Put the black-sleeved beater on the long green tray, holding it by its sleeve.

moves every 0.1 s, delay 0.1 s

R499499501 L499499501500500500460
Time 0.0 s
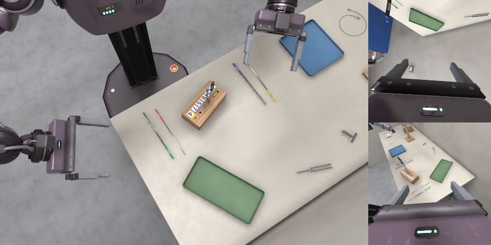C573 R455667286580559509508504400110e345650325 L553663338487548413599504487110e556679452

L496503503500501500460e498498505
L491510505501503499460e495497511
L486515508502506499500e494495515
L483518510503509499460e494492516
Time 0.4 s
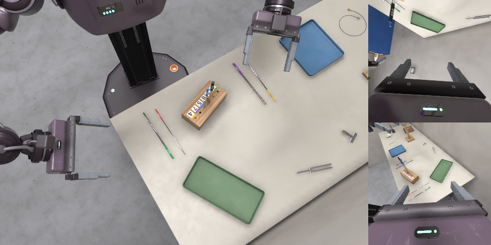C573 R455666286580559509508504400110e345651325 L550667340483549415598504482082e554678456

L480522513504511498460e493494514
R500500501 L477525516504513497467e492495514
L476527517505514497500e494490516
L475528517505515497500e497488513
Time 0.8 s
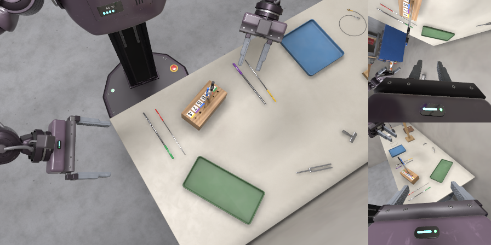C573 R455666286580559509508504400110e345651325 L540678346469556423593502464034e551675463

L475527514505515497500e502490506
L477526509504514497500e507490500
L480522504504513497500
L482517500503511497500
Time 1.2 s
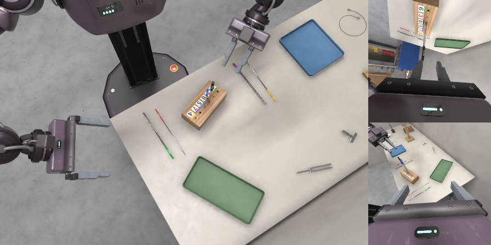C573 R455666286580559509508504400110e345651325 L531688350458561433585501447034e551672465

L485513496502507498500
L488510494501503499500e511495490
L492505495e506500492
L497501498e502502495
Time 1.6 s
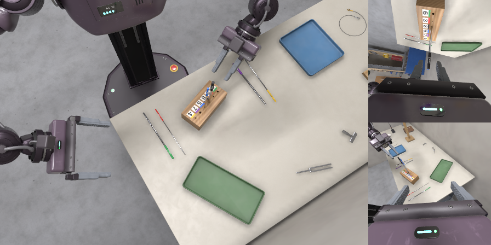C573 R455667286580559509508504400110e345651325 L525694347453564439580500439034e557668461

L499500501500500500500
L500499501
L500499501
hold
hold
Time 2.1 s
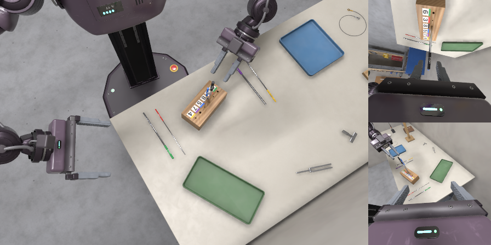C573 R455667286580559509508504400110e345650325 L525694347453564439579500439034e557669461

hold
L499499502
hold
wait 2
L497503497500501500500
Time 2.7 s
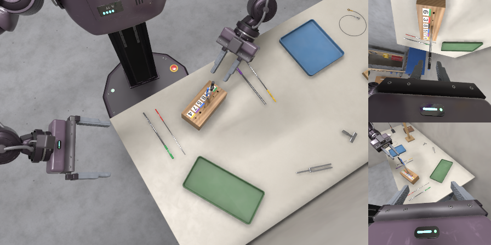C573 R455666286580559509508504400110e345650325 L525694347453564439580500439034e557669461

L494507493
L492508491
L491507490
L492506491
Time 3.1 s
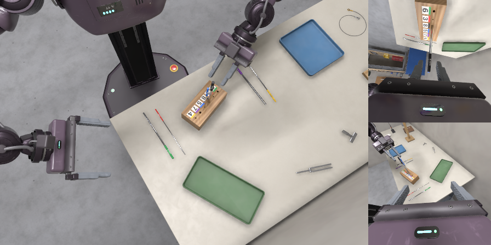C573 R455667286580559509508504400110e345651325 L522697344453564440579500439034e561666457

L493505493
L495503495
L497501497
L498500499
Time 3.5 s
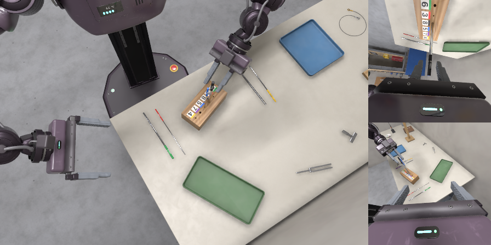C573 R455666286580559509508504400110e345650325 L519699340453564440579500439034e564664455

hold
hold
L500499502499500500466
hold
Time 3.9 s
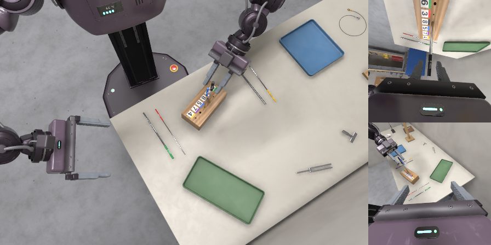C573 R455666286580559509508504400110e345650325 L519699340453564440579500439034e564664455

hold
hold
hold
hold
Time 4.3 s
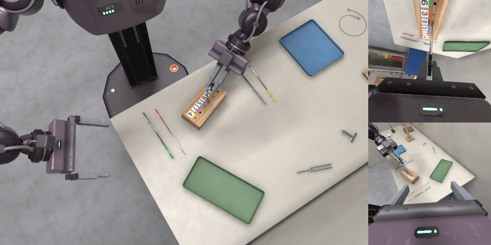C573 R455667286580559509508504400110e345650325 L519699340453564439579500439008e563664455

hold
hold
L500494501
L500487501
L499482501
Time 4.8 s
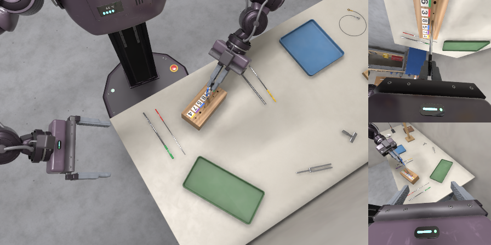C573 R455666286580559509508504400110e345650325 L519697340453564439579500439008e564664455

L499479501
L499475501
L500472501500500500500
L502465501
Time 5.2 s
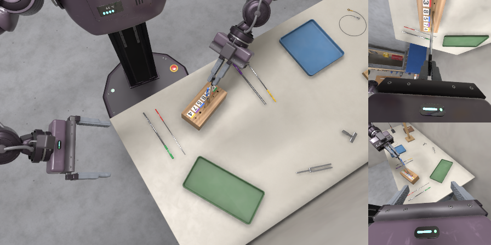C573 R455666286580559509508504400110e345650325 L519686340453564439579500439008e566662452

L503460500499501499500
L505464495496501495500
L507471490493502491500
L506481489492503488500
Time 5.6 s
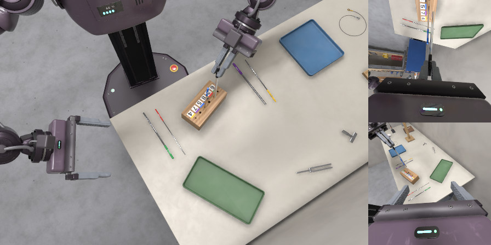C573 R455666286580559509508504400110e345650325 L522671337457565437578491438008e571654447

L504490489491503486500
L502496492493503488500e505494491
L502498495495502491500e503509487
L502498495496501492500e503519482
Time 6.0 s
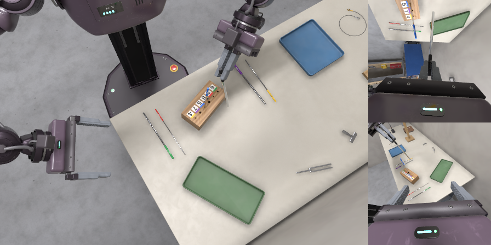C573 R455666286580559509508504400110e345651325 L523668333466565432571471436008e573652443

L501498495496501492500e502519479
L501499493496502490500e503511479
L501500490495503486500e505499479
L501500486495503483500e509491479
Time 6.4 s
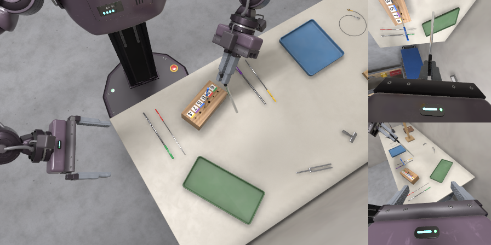C573 R455667286580559509508504400110e345650325 L524668329475565429563455437008e575657434

L501501485495504482500
L501502483496504482500e505496468
L500504482497504482500e503499462
L499506482498504482500e500499459
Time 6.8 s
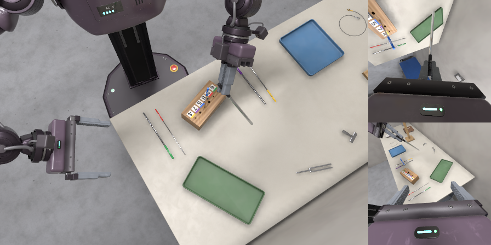C573 R455666286580559509508504400110e345650325 L524670321489566426544436437008e577654421

L498508481499504482500e499497460
L498509481500504482500e497492461
L498510480501504482500e496486462
L497512480503504482500e497479462
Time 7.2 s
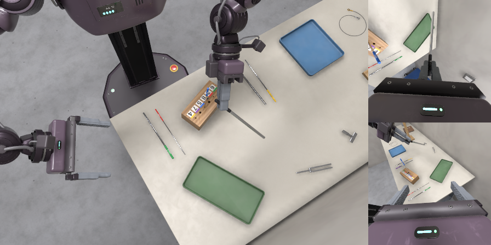C573 R455667286580559509508504400110e345650325 L524674312503568426521428434008e577651404

L497514480504504482500e495475463
L498515480504504482500e491477464
L497517480505505483500e488478465
L497519481506505483500e485479465
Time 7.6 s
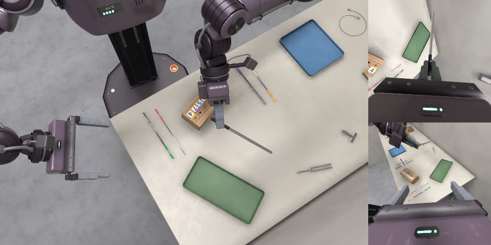C573 R455667286580559509508504400110e345651325 L523681302517570431496430429008e573640388

L497519481507505483500e481478465
L496520482508506484500e479479466
L496522482509506485500e475479466
L496524483510506485500e472481467
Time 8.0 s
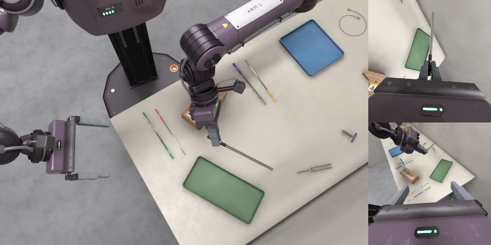C573 R455667286580559509508504400110e345650325 L521691292529573438473444422008e564630372

L496525484511506486500e469482469
L496526486511506487500e467484471
L496527487512506488500e465487473
L497528488513507489500e463489475
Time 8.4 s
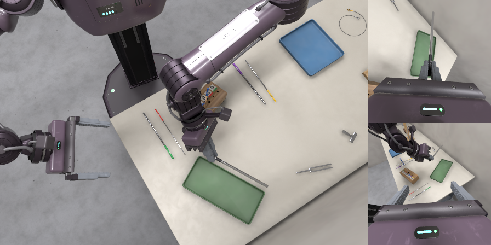C573 R455666286580559509508504400110e345650325 L520703285539576448456466417008e549623359

L497529490513507489500e461493477
L497530492513507490500e461498479
L497533492513508491500e465509481
L498535494512507494500e472519484
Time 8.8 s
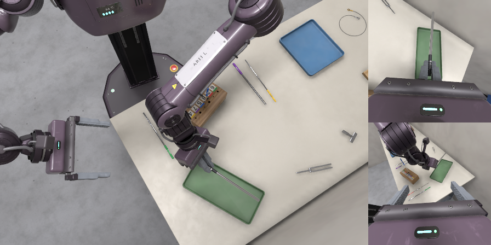C573 R455666286580559509508504400110e345650325 L518718280546579460443491418008e533623350

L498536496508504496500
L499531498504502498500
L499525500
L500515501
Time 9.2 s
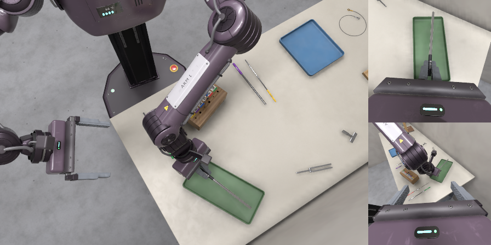C573 R455667285580559509508504400110e345650325 L518732278548581465440501420008e526632346

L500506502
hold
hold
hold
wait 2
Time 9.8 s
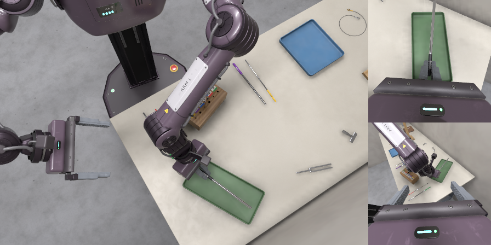C573 R455667286580559509508504400110e345650325 L518734278547581465440500420008e526633346

L501498502
hold
L501499501
L501499501
hold
L501500502
L501505502502500503500
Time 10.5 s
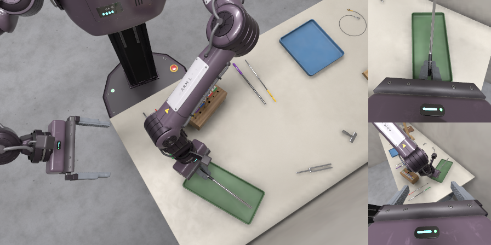C573 R455667286580559509508504400110e345650325 L518734278547581465440500420008e526633346

L500511502505501507500
L500512501506501509500
L501511501505500508500
L501508502503500505500
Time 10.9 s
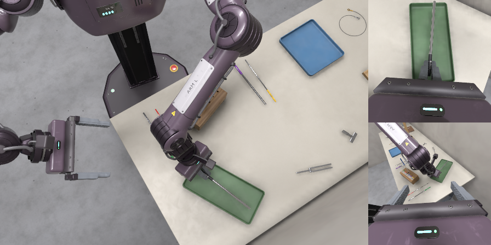C573 R455667286580559509508504400110e345650325 L518738278539587471439500421008e529635347

L499505502502500502500
L500503502
hold
hold
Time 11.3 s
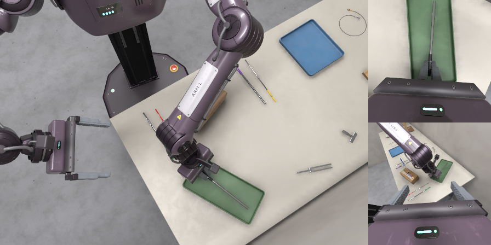C573 R455667286580559509508504400110e345650325 L518741279536589473439500420008e529636347

hold
L500499501500500501514
hold
hold
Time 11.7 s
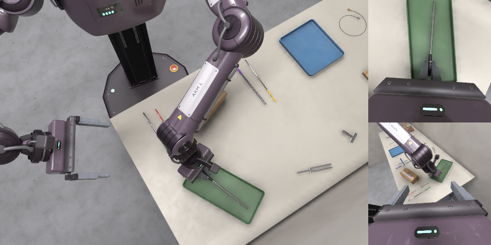C573 R455667286580559509508504400110e345650325 L518741279535590473439500420008e530636347

hold
hold
hold
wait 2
L501496502
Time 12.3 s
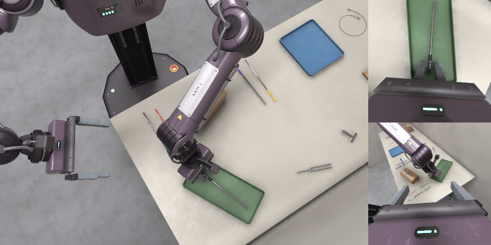C573 R455667286580559509508504400110e345650325 L518741279535590473439500421022e530636347

L501490502
L501482502499500499540
L501475504499500499540
L501470505497500496540
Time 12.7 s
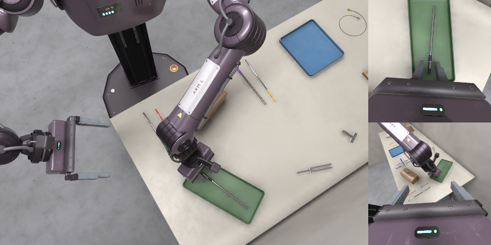C573 R455667286580559509508504400110e345650325 L518736279536589472439500421043e531631348

L502469507493500491540
L502470509491500488540
L502470511490499486531
L502472512490500486500
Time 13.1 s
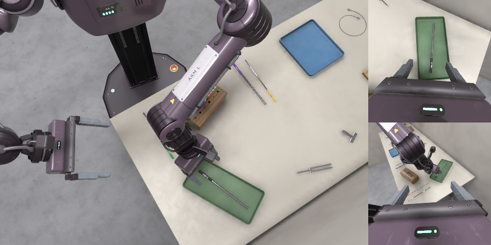C573 R455667286580559509508504400110e345650325 L519722282548580464439500421100e529623348

L502475513490500487500e479484497
L501478514492500490500e476481498
L501480515494500492500e479481500
L501486513496499495500e485486501
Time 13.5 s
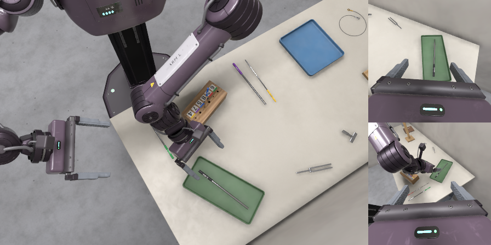C573 R455667286580559509508504400110e345650325 L519712287560565453439500421110e521615348

L501494507
hold
hold
hold
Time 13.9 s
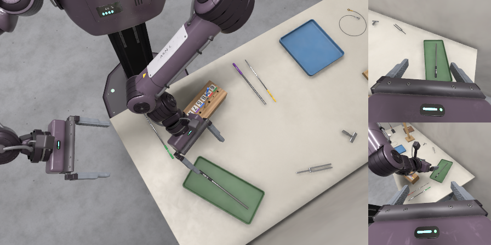C573 R455667286580559509508504400110e345650325 L519709289563562452440500420110e519613348

hold
hold
L500499502
hold
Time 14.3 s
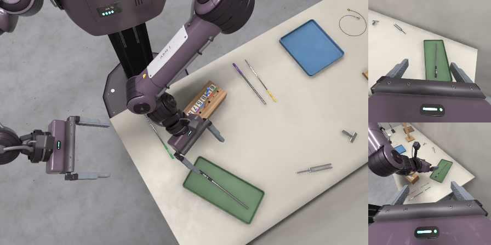C573 R455666286580559509508504400110e345650325 L519709290563562453440500420110e519613348

hold
hold
hold
hold
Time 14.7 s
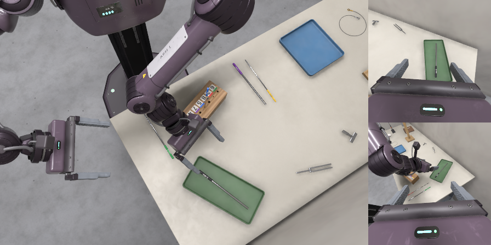C573 R455667286580559509508504400110e345650325 L519709290563562453440500420110e519613348

hold
hold
hold
hold
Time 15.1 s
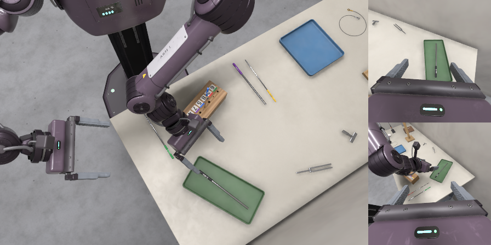C573 R455667286580559509508504400110e345650325 L519709290563562453440500420110e519613348

done
